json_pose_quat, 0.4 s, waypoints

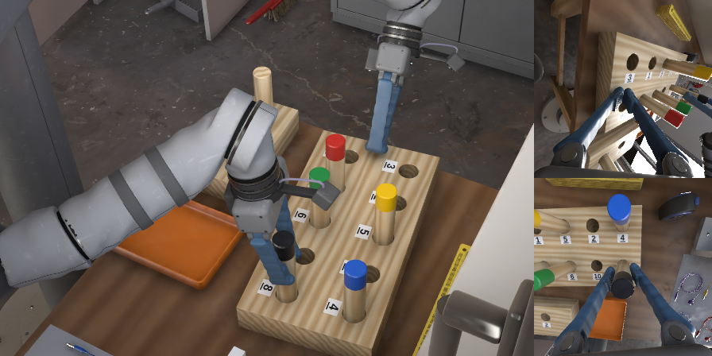R 557 -289 124, 17 0 -98, 0 -100 0, 28. L 640 17 65, -9 -66 -74, -10 -74 67, 0. Camera 749 -983 1073, -19 65 -73, 97 23 -5
{"right": {"position": [0.557, -0.289, 0.124], "rotation": [0.002, -0.996, 0.000, -0.087], "gripper": 0.028}, "left": {"position": [0.640, 0.017, 0.065], "rotation": [0.356, 0.932, -0.065, -0.025], "gripper": 0.000}}

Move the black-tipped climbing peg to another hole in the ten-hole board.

{"right": {"position": [0.557, -0.289, 0.100], "rotation": [0.001, -0.996, 0.000, -0.088], "gripper": 0.018}, "left": {"position": [0.640, 0.017, 0.060], "rotation": [0.355, 0.932, -0.066, -0.026]}}
